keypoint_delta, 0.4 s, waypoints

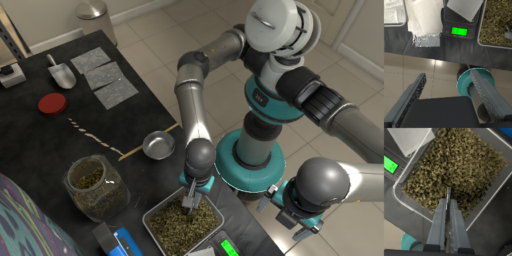R 4 752 243, -7 98 -16, -92 0 39, 6. L 190 596 151, 0 100 0, -76 0 65, 80. Camera 822, 0 83 55, 100 0 0

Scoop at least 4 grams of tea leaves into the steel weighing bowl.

R499512496480492470491492466 L500499500502501501501500501
